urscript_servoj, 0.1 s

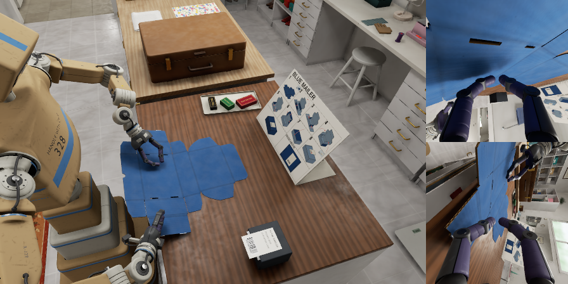R joints 53 82 -94 106 0 33 58, 365 -285 949, 40 84 -37, 23 30 93, 5, tips 0 -11 145, 0 10 147. L joints 60 20 -79 110 -52 -45 2, 395 -16 914, 43 -52 -74, 82 56 8, 5, tips 0 11 146, 0 -11 147. Torso joints 536. Base. Camera 395 -787 1865, 19 64 -75, 96 -28 1
servoj([0.9323, 1.4323, -1.6359, 1.8526, -0.0079, 0.5772, 1.0128]) # right
rq_move(246) # right
set_thumb([0.000, -0.011, 0.145]) # right
set_index([0.000, 0.010, 0.147]) # right
servoj([1.0519, 0.3570, -1.3715, 1.9273, -0.9123, -0.7891, 0.0361]) # left
rq_move(244) # left
set_thumb([0.000, 0.011, 0.146]) # left
set_index([0.000, -0.011, 0.147]) # left
set_torso([0.536])
set_base([0.000, 0.000, 0.0000])

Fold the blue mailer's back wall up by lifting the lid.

servoj([1.0611, 1.3114, -1.6081, 1.7885, -0.1342, 0.3907, 1.3247]) # right
set_thumb([0.000, -0.011, 0.146]) # right
servoj([0.9535, 0.3408, -1.3855, 1.9674, -0.8186, -0.9640, 0.1489]) # left
set_thumb([0.000, 0.012, 0.146]) # left
set_base([0.000, 0.000, -0.0001])
